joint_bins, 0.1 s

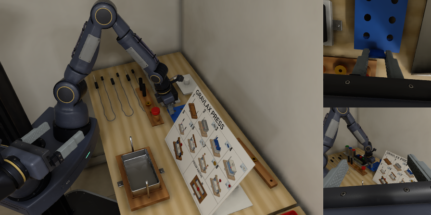R joints -16 -6 -33 102 62 94 66, 357 -174 497, 14 99 -7, 97 -13 19, 110. L joints 17 24 -12 112 -35 27 40, 410 413 79, 16 14 -98, 65 -76 0, 29. Torso joints 579. Base. Camera 774 -526 993, -30 68 -67, 93 36 -5

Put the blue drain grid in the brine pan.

128 128 128 128 128 128 128 255 128 125 129 127 130 132 126 1 128 128 128 128
